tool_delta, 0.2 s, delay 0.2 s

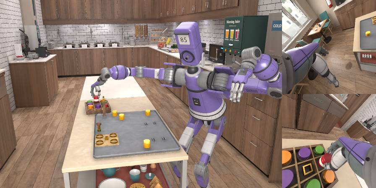R -374 535 1888, 0 100 0, -84 0 54, 33, tips 14 22 124, 24 70 125, 6 71 125, -10 43 56. L 457 332 1119, 0 100 0, 65 0 76, 96, tips 15 12 123, 21 -106 124, 4 -106 125, -13 -107 122. Base. Camera 632, 0 27 96, 100 2 0

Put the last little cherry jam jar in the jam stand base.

R498500528498502500485t503520495i498490498m500492497r500500500 L500500500 B500500500
